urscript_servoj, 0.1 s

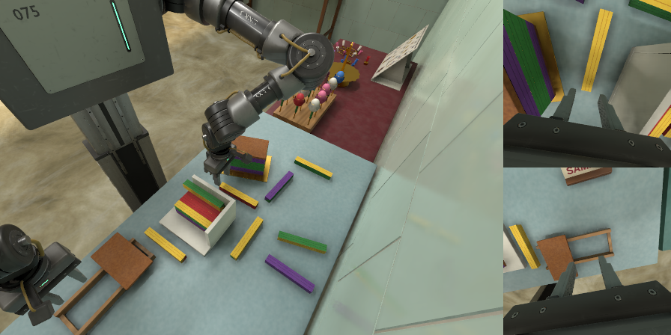R joints 95 43 -124 129 -63 -16 -22, 380 -290 157, 0 0 -100, 22 -98 0, 42. L joints 79 19 -126 125 -62 -30 27, 320 174 71, 0 0 -100, 26 -96 0, 42. Torso joints 917. Base. Camera 708 -108 741, -41 45 -79, 69 72 5
servoj([1.6512, 0.7473, -2.1620, 2.2431, -1.0977, -0.2780, -0.3800]) # right
rq_move(158) # right
servoj([1.3855, 0.3369, -2.1940, 2.1845, -1.0756, -0.5236, 0.4649]) # left
rq_move(158) # left
set_torso([0.917])
set_base([0.000, 0.000, 0.0000])

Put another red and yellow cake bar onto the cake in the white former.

servoj([1.6510, 0.7458, -2.1619, 2.2427, -1.0981, -0.2778, -0.3788]) # right
servoj([1.3846, 0.3382, -2.1957, 2.1875, -1.0754, -0.5311, 0.4641]) # left
